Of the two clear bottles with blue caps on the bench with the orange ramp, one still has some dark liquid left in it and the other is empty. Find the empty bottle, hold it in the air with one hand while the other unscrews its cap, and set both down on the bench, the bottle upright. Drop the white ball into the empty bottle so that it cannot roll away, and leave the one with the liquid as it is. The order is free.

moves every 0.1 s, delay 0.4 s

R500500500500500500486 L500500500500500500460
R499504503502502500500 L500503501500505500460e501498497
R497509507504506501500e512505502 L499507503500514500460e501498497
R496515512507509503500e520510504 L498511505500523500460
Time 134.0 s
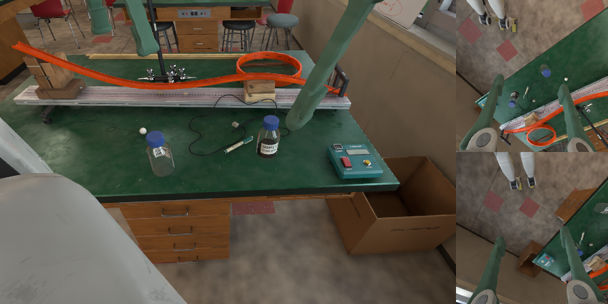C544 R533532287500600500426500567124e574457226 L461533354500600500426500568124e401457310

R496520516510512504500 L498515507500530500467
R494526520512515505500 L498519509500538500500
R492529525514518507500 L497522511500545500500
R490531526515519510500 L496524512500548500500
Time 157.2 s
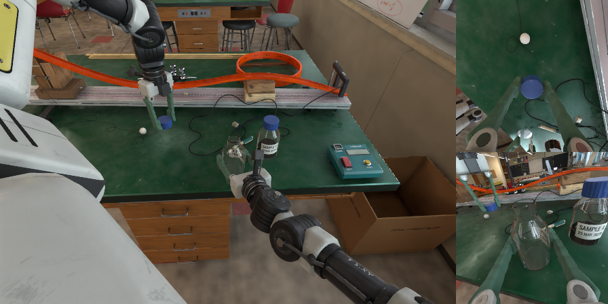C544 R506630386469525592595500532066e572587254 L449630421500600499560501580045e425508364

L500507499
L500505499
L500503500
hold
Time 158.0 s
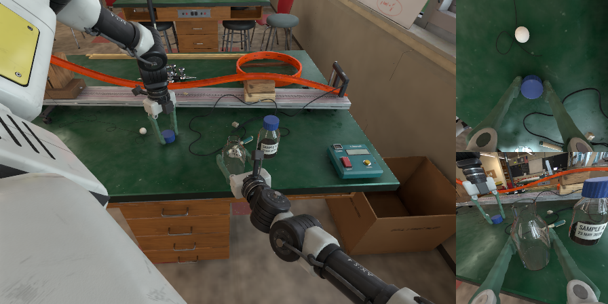C544 R506630386469525592595500532066e572587254 L449641421500600500560500580045e427514366

hold
hold
L500493500
L500483500
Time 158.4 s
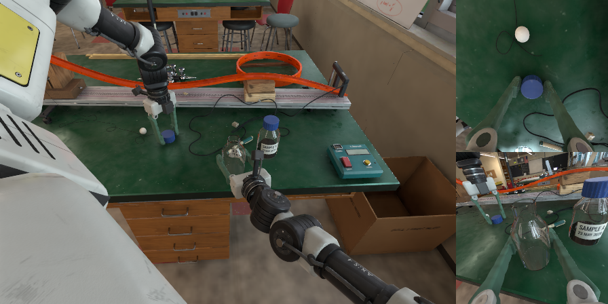C544 R506630386469525592595500532066e572587254 L449641421500600500560500580063e427514366

L497472501503508500500
L492465503506520501500
L481471505508529502500
L469483508510534503500
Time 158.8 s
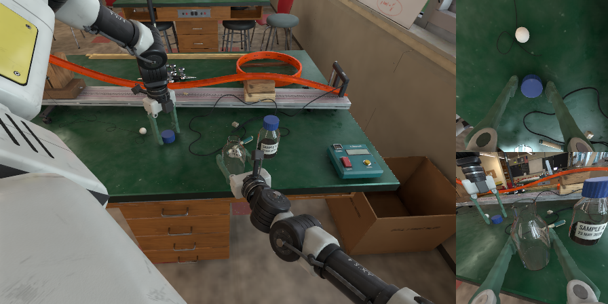C544 R506630386469525592595500532066e572587254 L449638421500600500560500580064e426511365

L462493510511535505500
L460498512511535507500
L466501510509530507500
L475501507507523505500e490494493
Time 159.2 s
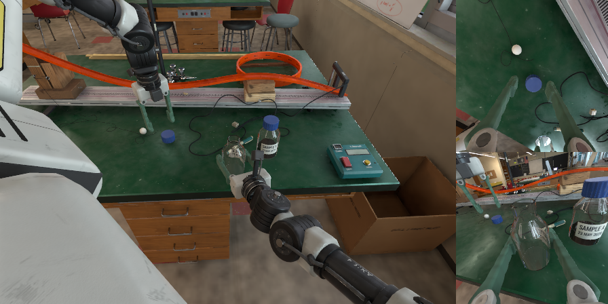C544 R506630386469525592595500532066e571587254 L441626423500599512587494549064e416500359

L485500504504513503500e495496496
L494500501502505502500
L499500501
hold
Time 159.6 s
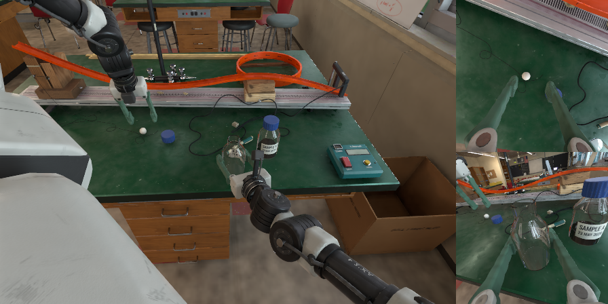C544 R506630386469525592595500532066e572587254 L426625428500597526600498505064e409497355

hold
L499508501500499500500
L499519503
L499526504
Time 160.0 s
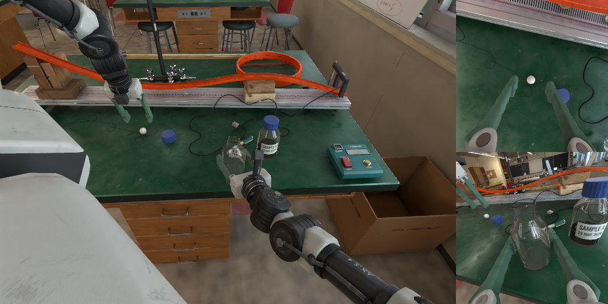C544 R506630386469525592595500532066e572587254 L425625428500596528600500500064e409496355

L500527505500499500500
L500522504
L500516503
L500510501
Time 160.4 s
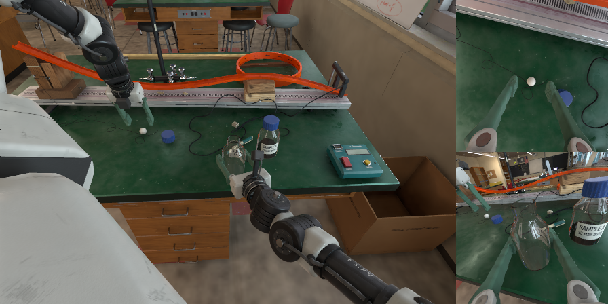C544 R506630386469525592595500532066e572587254 L425632429500596528600500501064e410502357

hold
hold
L500500500500500500460
L500500500500500500460
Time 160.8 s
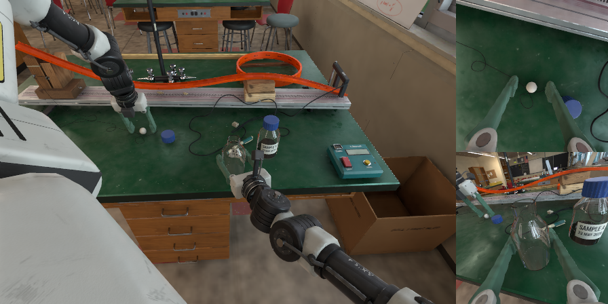C544 R506630386469525592595500532066e572587254 L425640430499596527600500502064e411508360

L500500500500500500460
hold
L500500500500500500460
hold
hold
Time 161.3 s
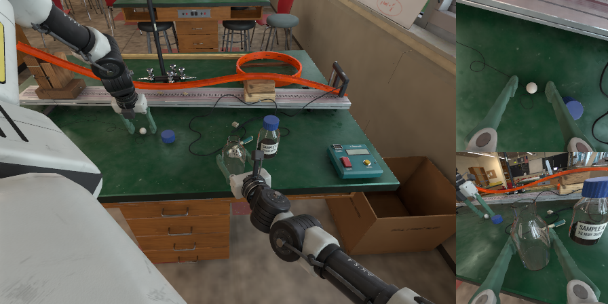C544 R506630386469525592595500532066e572587254 L425640430499596528600500502060e411508360

hold
hold
hold
L502491499
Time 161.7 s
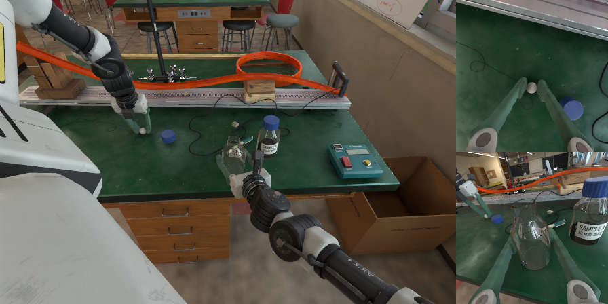C544 R506630386469525592595500532066e572587254 L425640430499596528600500502023e411508360

L505482497
L508473495
L510468494
L512461494499502500500
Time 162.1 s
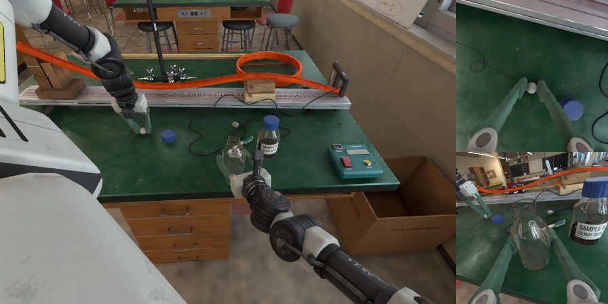C544 R506630386469525592595500532066e572587254 L425639430500596528600500502023e411507360

L514456492499504500500
L519452490500507500500e504464481
L524453486500510500500e506464480
L532459482500511500500e507468481
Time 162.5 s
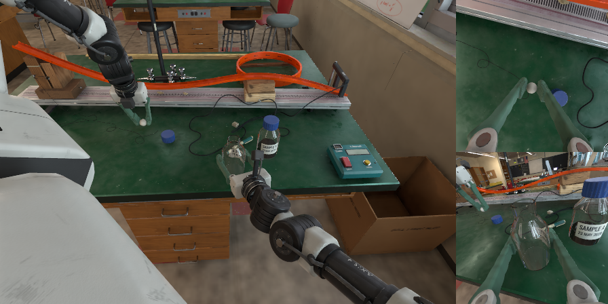C544 R506630386469525592595500532066e572587254 L429625428500596528600500500023e410496355

L539468478501510500500e502478484
L544480475501510500500e499488490
L548490473500511499500e497499498
L549496473500511499500e504500502
